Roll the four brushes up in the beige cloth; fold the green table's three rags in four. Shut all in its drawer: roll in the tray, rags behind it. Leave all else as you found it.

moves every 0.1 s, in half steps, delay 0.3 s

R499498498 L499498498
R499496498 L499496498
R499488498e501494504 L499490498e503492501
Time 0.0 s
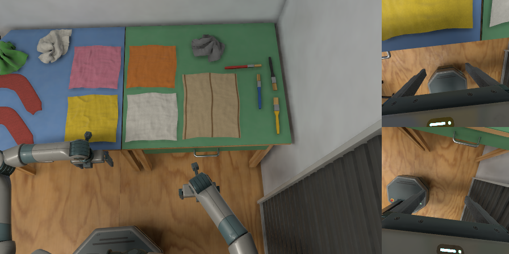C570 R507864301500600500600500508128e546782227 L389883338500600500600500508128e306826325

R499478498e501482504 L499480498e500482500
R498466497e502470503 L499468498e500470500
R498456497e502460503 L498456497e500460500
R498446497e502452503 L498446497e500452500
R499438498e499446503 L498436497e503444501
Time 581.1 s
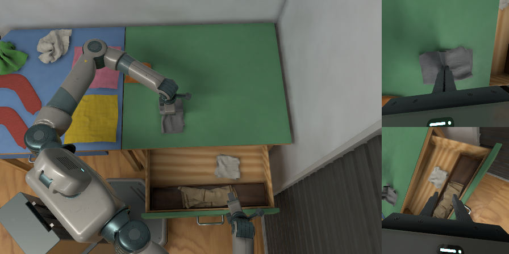C570 R545870298498585553534550421046e530789182 L474874402500600500511500401003e397801438

L497448500
L497450500500498500500e500470503
L499452498500496500500e506468501
L497452497500494500500
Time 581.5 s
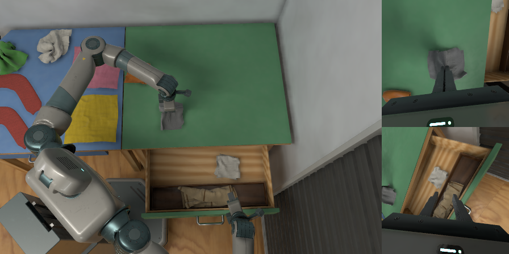C570 R545870298498585553534550421046e530789182 L474866402500600500511500401003e397796439

L499454496500492500500
L498454494500490500500
L498454494500488500500
L496458495500488500500
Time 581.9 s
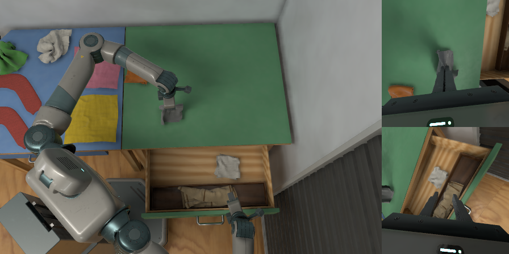C570 R545870298498585553534550421046e530790182 L474859402500600500514500401003e398791439

L497470497
hold
hold
hold
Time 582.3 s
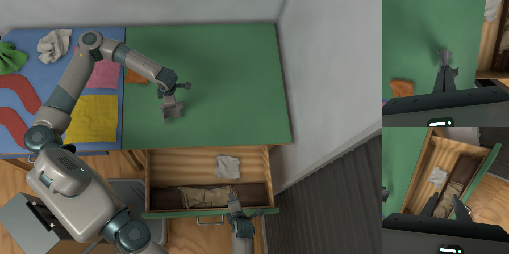C570 R545870298498585553534550421046e530790182 L474852401500600500520500402003e398787439

hold
hold
hold
hold
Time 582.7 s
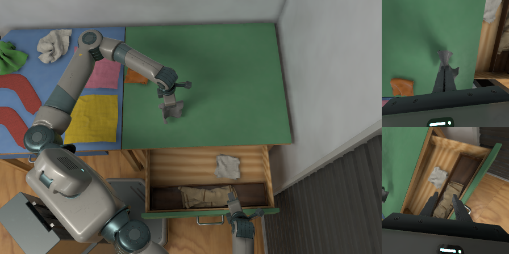C570 R545870298498585553534550421046e530790182 L474851401500600500520500402003e398787439

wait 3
L510494487500486500500
L521490472500472500500
L532488460500462500500
L535488455500458500500
L537490454499458498500
L537490454499458498500
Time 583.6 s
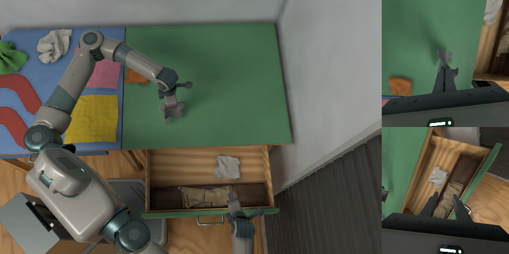C570 R544870298498585553534550421046e530790182 L476851399499600500529500404003e402786437

L537492454499458498500
L536494452499458498500e555492473
Re503500503 L536496449500458497500e552492472
L536498449500458497500e550490472
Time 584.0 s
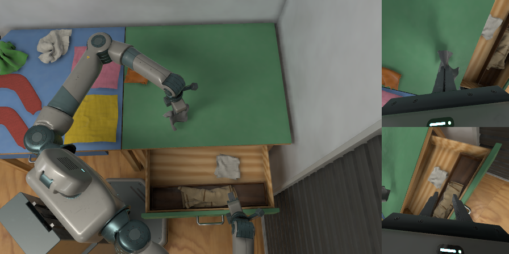C570 R545870298498585553534550421046e530790182 L483849391500600500551500414003e411786434

L536500449500458497500e553502469
Re501504502 L538496448499458496500e550500469
L538496445499458496500
L536500447498458494500
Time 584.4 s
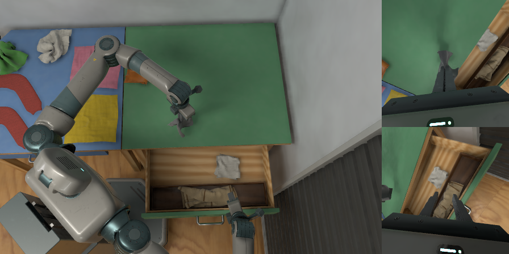C570 R545870298498585553534550421046e530789182 L490849383500600500570500429003e419784429

L538496445498458494500
L538498445499460493500
L538498445499462493500
L539498444498466491500
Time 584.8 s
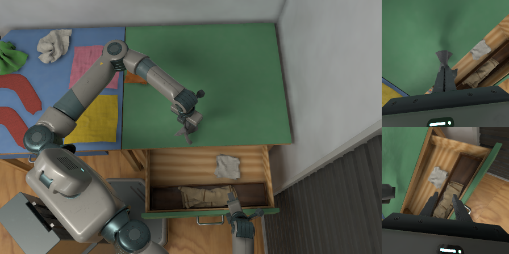C570 R545870298498585553534550421046e530789182 L496849374502600500585498448003e427785424

L542500442497468490500
L544504437497468490500
L547510435497468487500e548504455
Re501504502 L549514431499470486500e547510453
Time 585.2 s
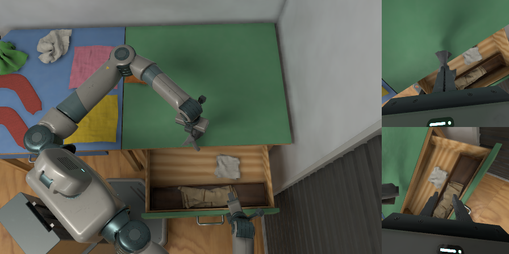C570 R545870298498585553534550421046e530789182 L503849365506600500594494468003e434785418

L549520434497472484500e544514456
L546522436496476483500
L536528449495480481500
L525530458496486480500
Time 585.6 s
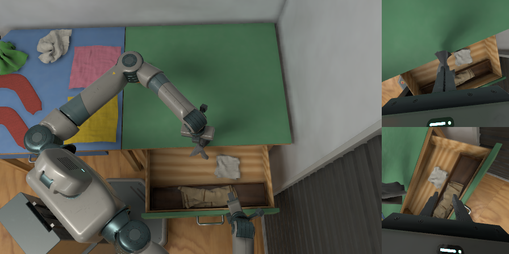C570 R545870298498585553534550421046e530790182 L512851354513599501598487485003e442786411

L514534473498490481500
L504538483500496482500
L498546488500498482500
L496550493500500482500
